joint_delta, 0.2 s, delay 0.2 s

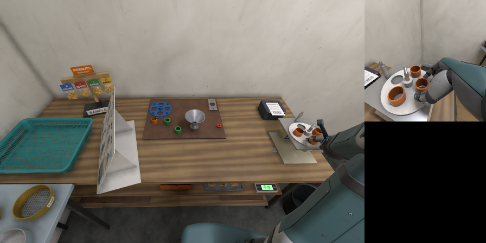R joints 37 21 120 -13 55, 555 -322 161, 62 15 -77, 22 -97 0, 28, tips 15 17 124, 15 77 126, 6 43 72. Torso joints 536. Base. Camera 19 187 729, 68 12 -72, 18 -98 0

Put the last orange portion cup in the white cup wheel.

R489443521535501501t501498500i500502500m500500502 B500500500
